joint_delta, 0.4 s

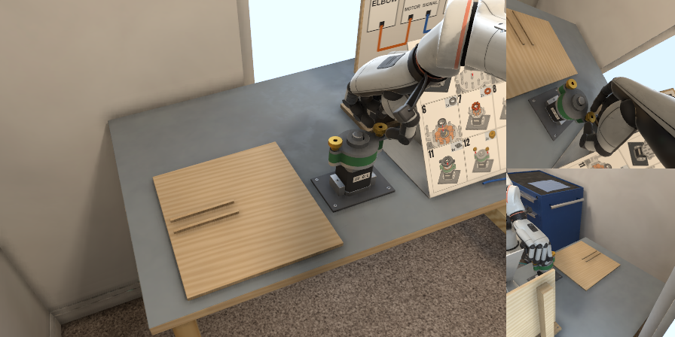R joints 27 -9 113 4 44 -61, 549 -206 122, 4 -27 -96, 99 14 0, 14, tips 24 41 155, 24 92 157, 9 62 105, -14 57 94, -30 56 84. Torso joints 300. Camera 107 315 635, 65 -35 -67, -53 -85 -7

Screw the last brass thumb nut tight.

R568549452656655080500t500501500i500500500m500500500r500500500l500500501
